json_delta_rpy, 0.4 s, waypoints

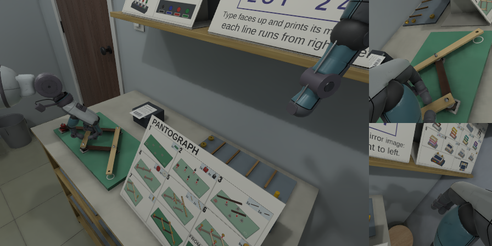R 591 -99 522, 0 -1 -100, 87 -50 0, 119, tips 21 -14 152, 30 130 154, 6 130 155. L 380 613 46, -14 4 -99, -91 39 15, 6, tips 24 -38 134, 27 -73 136, 9 -56 79. Base. Camera 334 -136 609, 48 66 -58, 83 -56 6

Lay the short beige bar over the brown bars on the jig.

{"right": {"position": {"x": -0.3, "y": 0.0, "z": 0.0}, "thumb": {"thumb_x": -0.1, "thumb_y": 0.1, "thumb_z": 0.0}}, "left": {"position": {"x": -1.7, "y": 0.6, "z": -4.8}, "rotation": {"roll": -3.2, "pitch": -6.8, "yaw": 0.2}, "grip": 0.00, "thumb": {"thumb_x": 0.6, "thumb_y": -5.1, "thumb_z": -2.4}, "index": {"index_x": 0.8, "index_y": 5.0, "index_z": -2.4}, "middle": {"middle_x": 0.0, "middle_y": 0.8, "middle_z": 0.6}}, "base": {"forward": 0.0, "left": -0.1, "turn_left": 0.0}}
